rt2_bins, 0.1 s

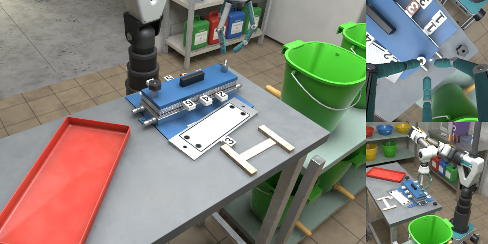R 480 -85 142, 0 0 -100, -12 99 0, 31, tips 0 -22 199, 19 11 199, -19 11 200. Base. Camera 987 -841 587, -51 58 -63, 72 69 7

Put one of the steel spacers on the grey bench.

0 129 127 122 128 128 127 210 128 128 128 128 128 128 128 128 128 128 128 128
